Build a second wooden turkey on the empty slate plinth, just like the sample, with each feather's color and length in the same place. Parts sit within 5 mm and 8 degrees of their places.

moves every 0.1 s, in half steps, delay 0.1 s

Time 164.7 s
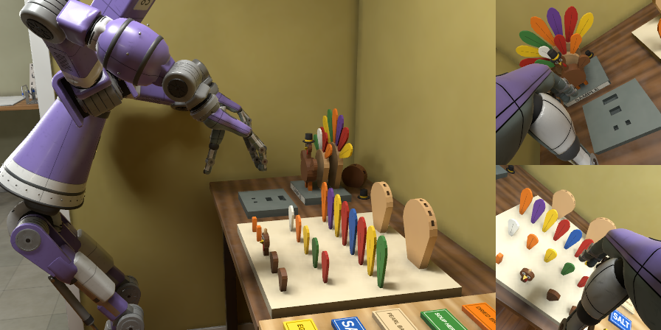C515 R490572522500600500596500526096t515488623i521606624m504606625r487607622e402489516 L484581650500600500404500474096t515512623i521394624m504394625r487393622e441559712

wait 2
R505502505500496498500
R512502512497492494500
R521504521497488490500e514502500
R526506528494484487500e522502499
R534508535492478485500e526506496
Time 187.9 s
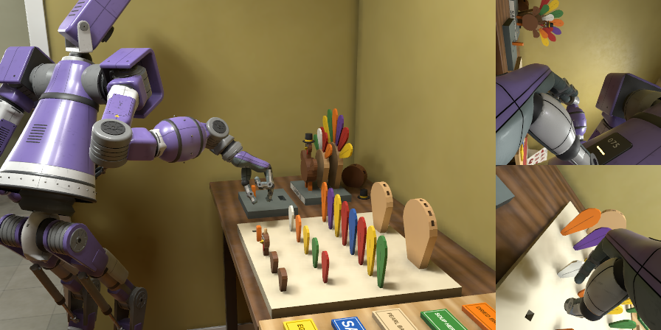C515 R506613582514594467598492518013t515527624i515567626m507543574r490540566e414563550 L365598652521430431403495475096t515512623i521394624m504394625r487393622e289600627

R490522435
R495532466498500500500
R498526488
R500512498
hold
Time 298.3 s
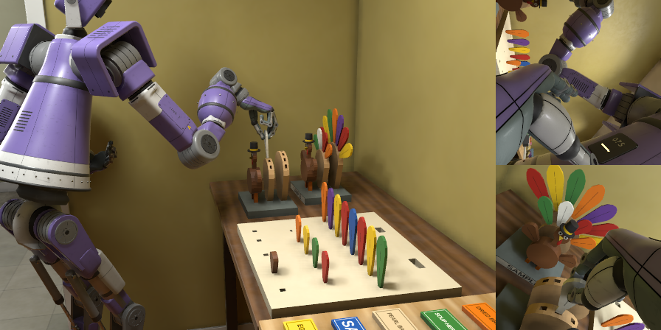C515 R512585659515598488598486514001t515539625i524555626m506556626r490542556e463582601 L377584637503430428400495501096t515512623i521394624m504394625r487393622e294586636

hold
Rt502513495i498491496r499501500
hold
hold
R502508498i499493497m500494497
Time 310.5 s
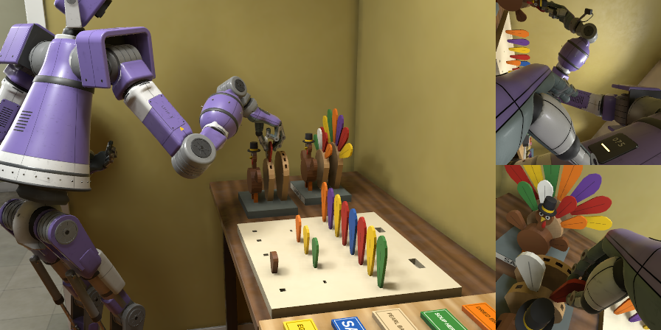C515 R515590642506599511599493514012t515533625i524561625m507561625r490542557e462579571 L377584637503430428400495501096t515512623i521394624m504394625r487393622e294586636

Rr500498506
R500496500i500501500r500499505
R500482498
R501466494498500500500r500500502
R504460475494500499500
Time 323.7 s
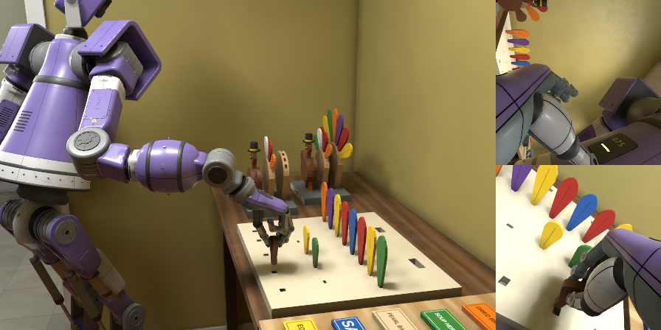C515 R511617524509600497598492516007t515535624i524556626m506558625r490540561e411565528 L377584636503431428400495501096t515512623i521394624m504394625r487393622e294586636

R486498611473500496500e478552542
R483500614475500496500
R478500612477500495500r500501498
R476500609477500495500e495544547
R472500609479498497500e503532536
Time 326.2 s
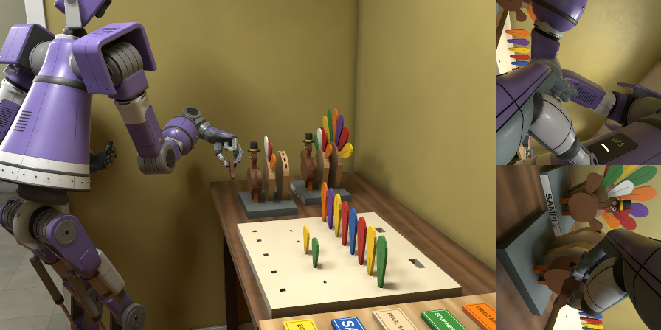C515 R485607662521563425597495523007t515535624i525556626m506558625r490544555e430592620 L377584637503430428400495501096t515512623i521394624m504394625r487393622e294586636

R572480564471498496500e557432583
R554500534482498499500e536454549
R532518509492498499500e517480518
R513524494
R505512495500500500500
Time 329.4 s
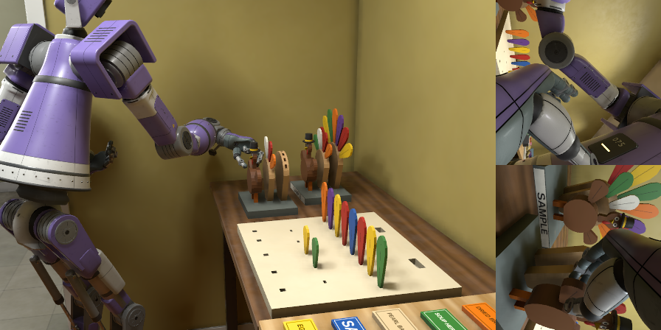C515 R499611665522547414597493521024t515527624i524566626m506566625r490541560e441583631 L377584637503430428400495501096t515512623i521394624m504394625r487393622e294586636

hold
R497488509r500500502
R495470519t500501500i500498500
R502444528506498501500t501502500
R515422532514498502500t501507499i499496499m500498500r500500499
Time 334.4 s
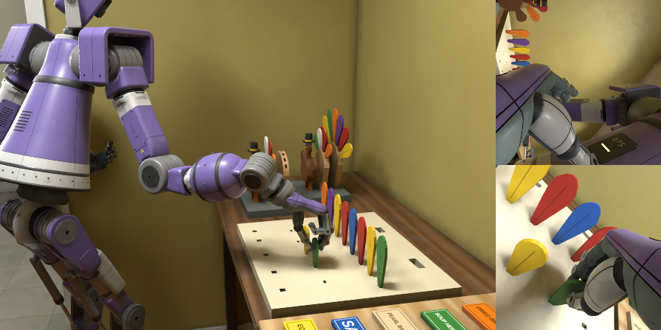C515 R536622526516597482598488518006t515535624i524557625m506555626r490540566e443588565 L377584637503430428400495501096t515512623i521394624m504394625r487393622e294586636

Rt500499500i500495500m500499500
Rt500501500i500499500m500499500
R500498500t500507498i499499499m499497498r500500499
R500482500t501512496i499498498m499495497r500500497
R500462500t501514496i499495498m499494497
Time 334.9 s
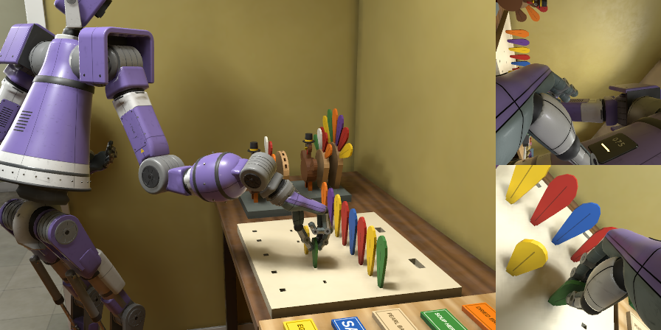C515 R536622526515597482598488518003t515536624i524554625m506553625r490540566e443588565 L377584637503430428400495501096t515512623i521394624m504394625r487393622e294586636

R503442506494498499500t501512496r500500497
R505432518488498498500i499494498m500493497r500500497
R510432541479500497500
R514436567471502496500r500500497e503512536
R515436587467500495500e503516548
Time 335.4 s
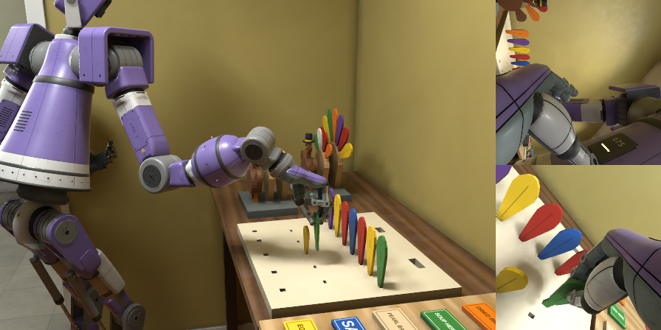C515 R537606531517594470597488520001t515537624i524554625m507553625r490540561e443588565 L377584636503431428400495501096t515512623i521394624m504394625r487393622e294586636

R510442594471500494500r500501497
R507450598475500496500
R505456600479500497500
R503460605484500498500r500501498
R502464607488500498500
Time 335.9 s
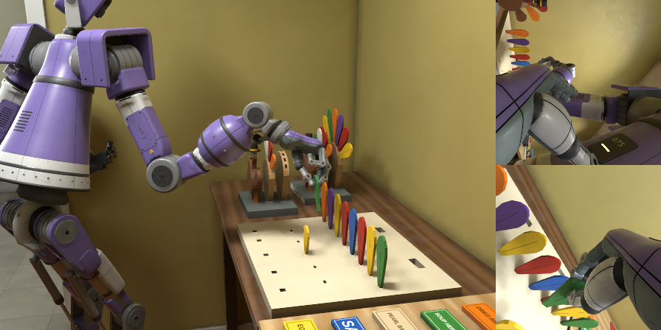C515 R540591556521583449597489522001t515537624i524554625m507553625r490541558e444591577 L377584636503430428400495501096t515512623i521394624m504394625r487393622e294586636

R498468609490500499500
R498470607492500499500
R498472606494500499500
R496476608494500499500
R494478610
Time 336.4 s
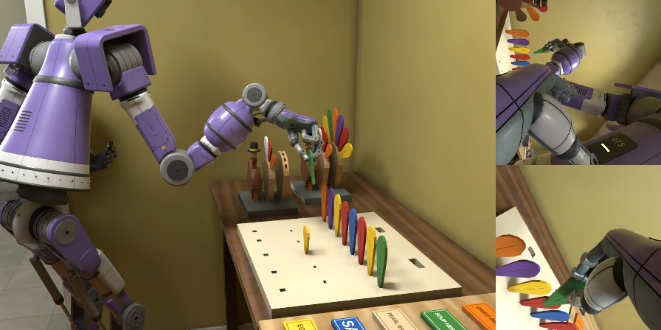C515 R539583585522578442597490523001t515537624i524554625m507553625r490542556e449591590 L377584636503430428400495501096t515512623i521394624m504394625r487393622e294586636

R494480608498498500500
R492480608
R492482606
R492482608
R490484609500500500500e513476557
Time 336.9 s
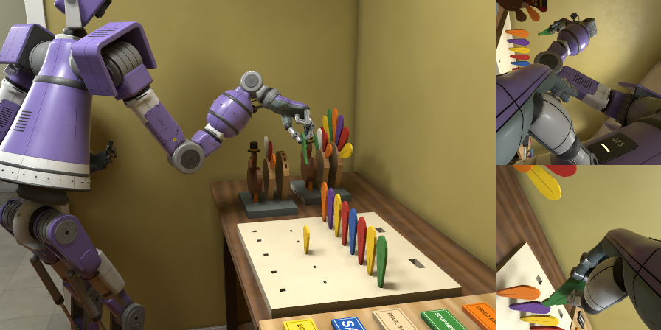C515 R538577614522577441597490524001t515537624i524554625m507553625r490542556e453587607 L377584637503430428400495501096t515512623i521394624m504394625r487393622e294586636

R488486609498500500500e517474546
R486490609
R484492608498500500500
R479494606496500499500
R475498607494500499500
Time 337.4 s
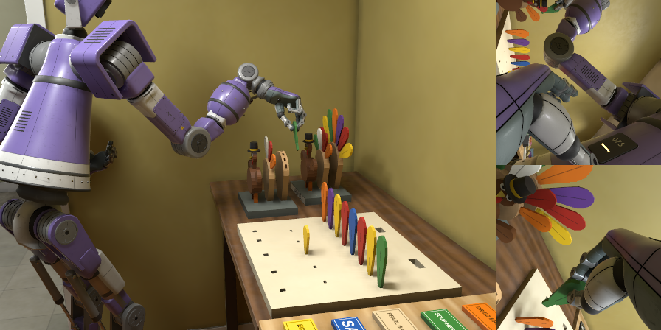C515 R534574643522576439597491523001t515537624i524554625m507553625r490542556e455580622 L377584637503430428400495501096t515512623i521394624m504394625r487393622e294586636

R472502607492498499500
R463510605488498498500
R454520598483500496500
R442534587477500495500
R434546571473498496500e474486532
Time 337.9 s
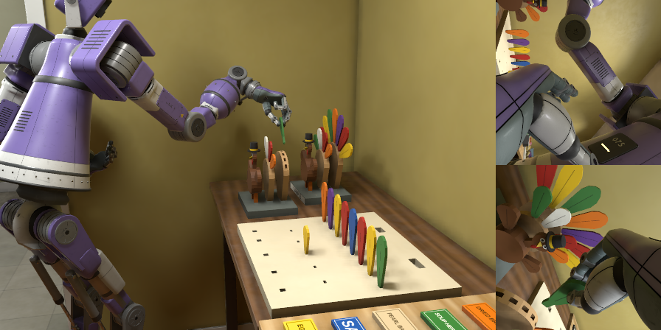C515 R524576670524568430597492524001t515537624i524554625m507553625r490542556e451572638 L377584637503430428400495501096t515512623i521394624m504394625r487393622e294586636

R431558541471498494500e479502511
R437562513471500494500e481514497
R459560496479502497500e486520490
R484544490
R499522492500500502500
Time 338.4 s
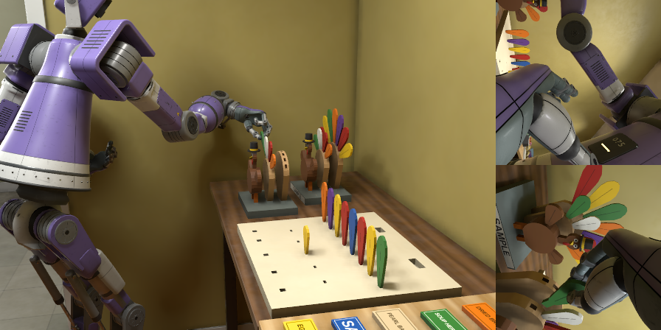C515 R510590676526549417596493526001t515537624i524554625m507553625r490542556e445573641 L377584637503430428400495501096t515512623i521394624m504394625r487393622e294586636

hold
hold
R500502500
hold
R500502498498498502500
R501504496499498504500
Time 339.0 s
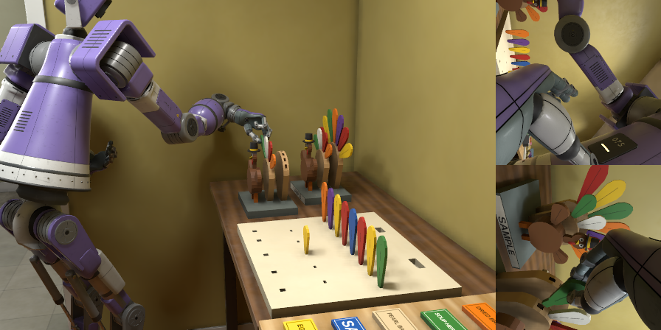C515 R510592675526549417596494526001t515537624i524554625m507553625r490542556e445574640 L377584637503431428400495501096t515512623i521394624m504394625r487393622e294586636

R501506496499498504500
R501504496499498504500
R501504496497498505500
R501506494499498504500
R501508492
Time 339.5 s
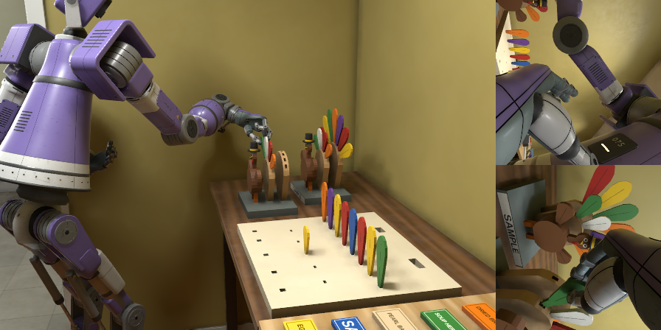C515 R510593674526549417596498529001t515537624i524554625m507553625r490542556e445575639 L377584637503431428400495501096t515512623i521394624m504394625r487393622e294586636

R501508492
hold
hold
R500500500
hold
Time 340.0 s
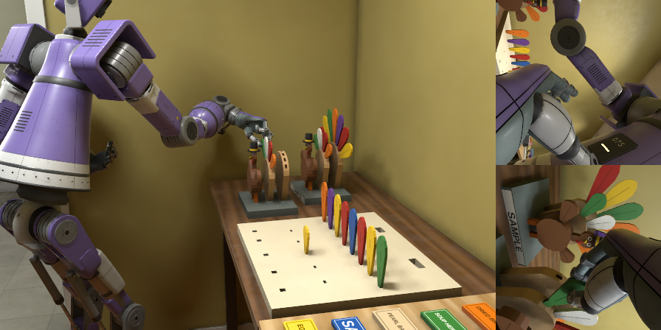C515 R510595673526549417596499529001t515537624i524554625m507553625r490542556e445576638 L377584637503430428400495501096t515512623i521394624m504394625r487393622e294586636

hold
R501506494
R502512488
R504514483
R502512484t501509497i499496498m499495497r500501500
Rt500503499i500499499m500498499
R502502498t500499500i500501500m500501500r500499500
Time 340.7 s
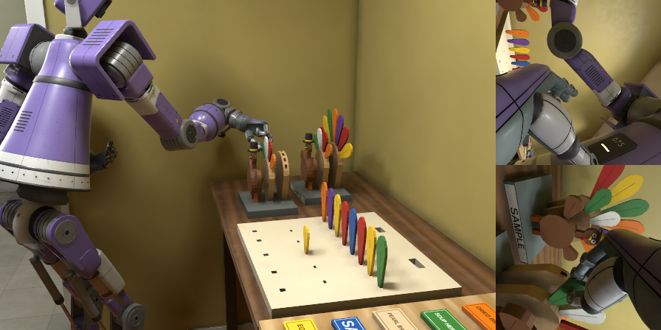C515 R511598670526549417596499529001t515537624i524554625m506553625r490542556e445578635 L377584637503431428400495501096t515512623i521394624m504394625r487393622e294586636

Rt500499500i500501500m500502500r500499500
Rt500498500i500502500m500502500
R500500500t500498500i500503500m500502500
Rt500495500i500507500m500507500r500500502
Rt500495500i500507500m500509500r500499505
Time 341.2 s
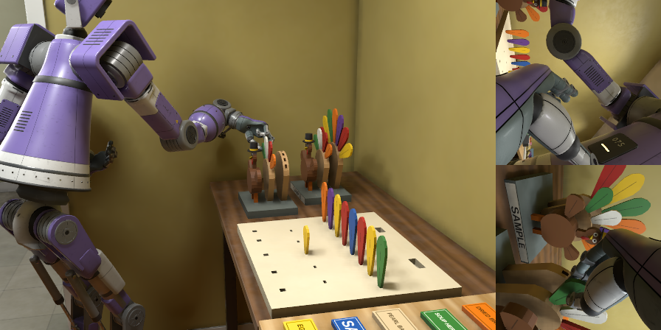C515 R511598670526549417596499529007t515534624i524556625m507556625r490542556e445579635 L377584637503430428400495501096t515512623i521394624m504394625r487393622e294586636

Rt500497500m500507500r500499505
Rr500499506
R497486509r500499505
R494466517
R496440515504500499500
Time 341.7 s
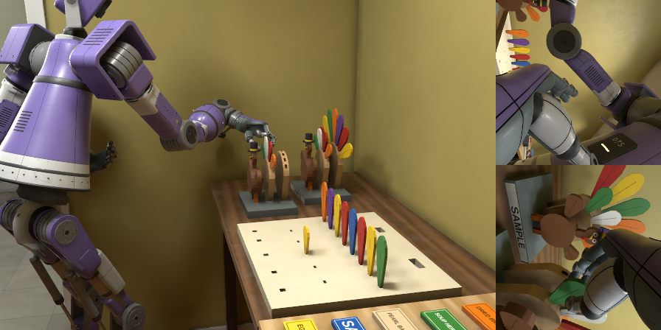C515 R511597670526549417596499529019t515530624i524563625m507564625r490540564e445578635 L377584637503431428400495501096t515512623i521394624m504394625r487393622e294586636

R501422504510502499500r500500501
R516420469518502499500
R528428433526504500500
R538448405533504501500
R541464397535502503500
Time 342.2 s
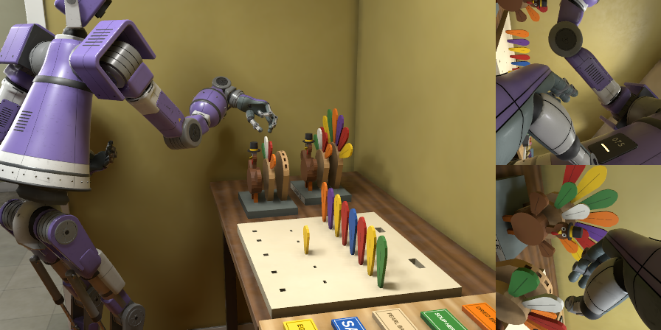C515 R513579666525560424596495527019t515530624i524563625m507564625r490540566e449578633 L377584637503430428400495501096t515512623i521394624m504394625r487393622e294586636

R543476395535502505500
R545484394537502505500
R545494394537502505500
R544500390535502505500
R544504390535502505500
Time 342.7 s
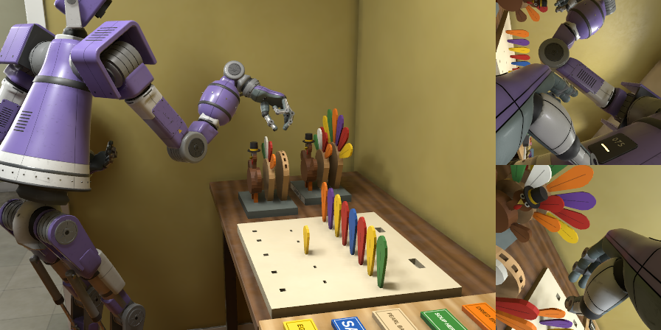C515 R524574639521583448597490523019t515530624i524563625m507564625r490540566e453584617 L377584637503431428400495501096t515512623i521394624m504394625r487393622e294586636

R544508390537500505500
R544510390537500505500
R544512390537500507500
R545516392535502507500
R545518392535502507500
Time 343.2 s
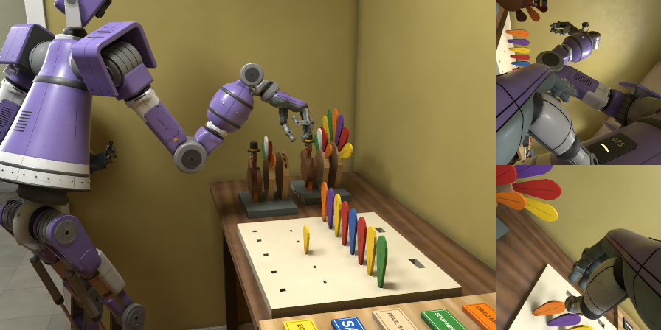C515 R536577611516596478597488520019t515530624i524563625m507564625r490540566e456586605 L377584637503431428400495501096t515512623i521394624m504394625r487393622e294586636

R542518391537500505500
R544518390537500505500
R545522392535500507500
R543524393535500507500
R543528393535502505500
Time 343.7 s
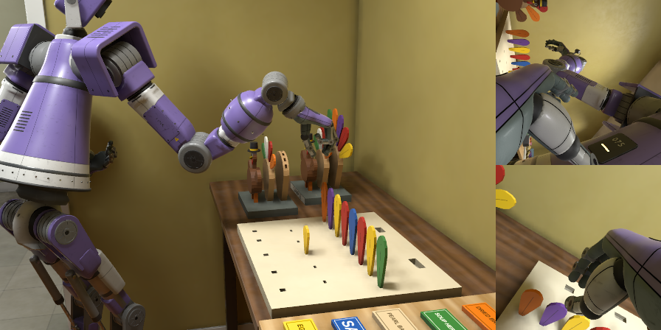C515 R547582584510599511598488516019t515530624i524563625m507564625r490540566e464581593 L377584637503431428400495501096t515512623i521394624m504394625r487393622e294586636

R543530393535502505500
R540538399533502505500
R535544412529502504500
R524548442519500503500
R510546474
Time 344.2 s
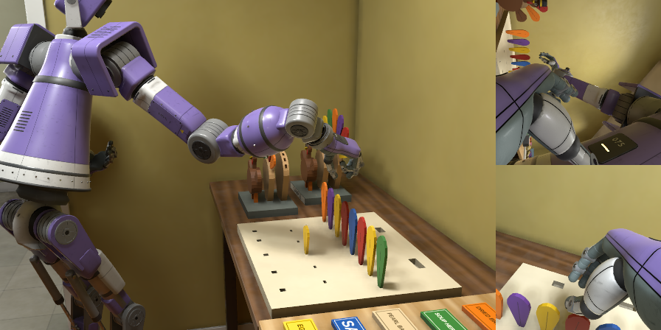C515 R557591558506591542599489511019t515530624i524563625m507564625r490540566e474569575 L377584637503431428400495501096t515512623i521394624m504394625r487393622e294586636

R501532496
R500514500498502500500
hold
hold
R498516500
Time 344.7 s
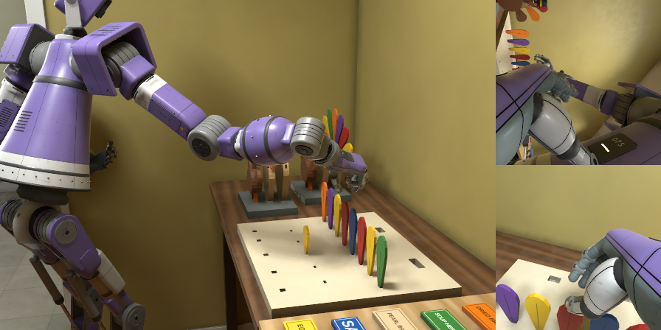C515 R559597555505589545599489511019t515530624i524563625m507564625r490540566e474567571 L377584637503430428400495501096t515512623i521394624m504394625r487393622e294586636

R498532500
R500542500
R500544500t500502500i499498500m500497500
R500544500t500504500i499496500m500495500
R500536500t500504500m500495500
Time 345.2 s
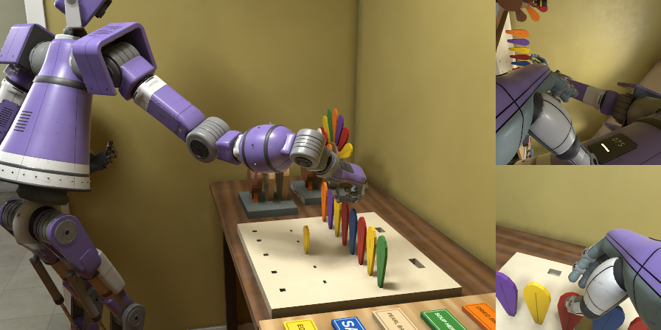C515 R559605555505589545599489511018t515530624i524563625m507564625r490540566e473568570 L377584637503431428400495501096t515512623i521394624m504394625r487393622e294586636

R500520500t500504500i500496500m500494500
Rt500504500i500496500m500494500
Rt500504500i500496500m500494499
Rt500504500i500496500m500494499
Rt500499500i500496500m500499500
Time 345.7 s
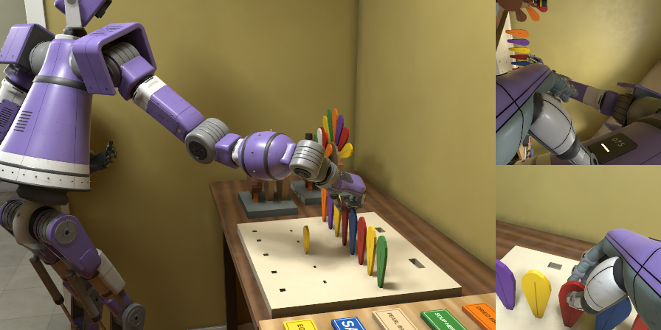C515 R559610555505589545599489511005t515536624i523557625m507555626r490540566e473568570 L377584637503431428400495501096t515512623i521394624m504394625r487393622e294586636

Ri500495500
R500496500t500504499i500499500m499498499
R500482500t501510497i499499499m499495498r500500499
R502462502t501515495i499498498m499493497r500500497
R509444505496502499500t501515496i499495498
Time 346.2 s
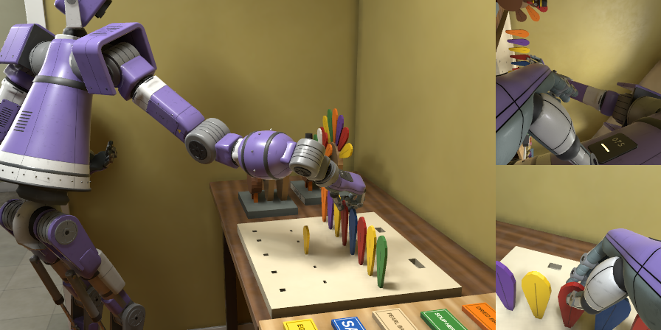C515 R559608555505589545599489511003t515536624i524554626m506554626r490540566e473569570 L377584637503430428400495501096t515512623i521394624m504394625r487393622e294586636

R516432514491500497500t501513496i499494498r500500497e515490522
R528432540479500497500r500500497e517492536
R538434565469500495500m500493496e513498549
R531442586465498493500r500501497
R517448599467498493500
